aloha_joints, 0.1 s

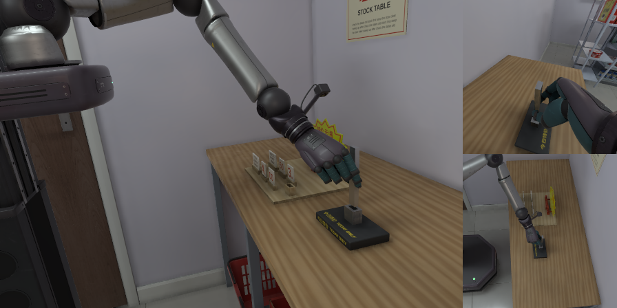R joints -26 83 -38 88 102 -12 23, 627 -154 876, 52 -8 -85, -4 -100 7, 7, tips 15 31 124, 15 62 125, 6 45 63, -10 43 56, -22 42 51. Torso joints 852. Camera 277 -696 1141, 17 94 -29, 97 -21 -10
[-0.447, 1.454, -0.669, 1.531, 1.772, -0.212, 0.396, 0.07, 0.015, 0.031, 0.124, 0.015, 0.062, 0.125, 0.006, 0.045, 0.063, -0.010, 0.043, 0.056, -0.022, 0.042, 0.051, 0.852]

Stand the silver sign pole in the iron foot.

[-0.465, 1.478, -0.697, 1.532, 1.752, -0.184, 0.451, 0.00, 0.015, 0.039, 0.122, 0.017, 0.054, 0.123, 0.006, 0.045, 0.063, -0.010, 0.043, 0.055, -0.021, 0.041, 0.051, 0.852]
